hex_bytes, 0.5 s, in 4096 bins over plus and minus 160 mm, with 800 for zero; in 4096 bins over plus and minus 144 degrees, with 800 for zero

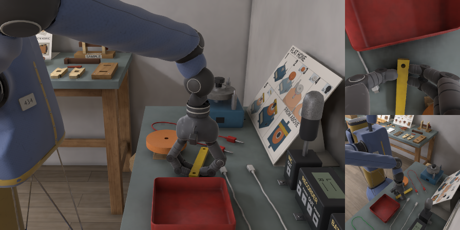R 66 531 836, 0 100 -1, -96 0 26, 18, tips 0 -21 158, 15 20 160, -15 20 160. Base. Camera 538, 0 39 92, 100 0 0

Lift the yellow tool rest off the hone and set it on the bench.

8097FD846800800800FB78007D181A80082981480082B81B800800800
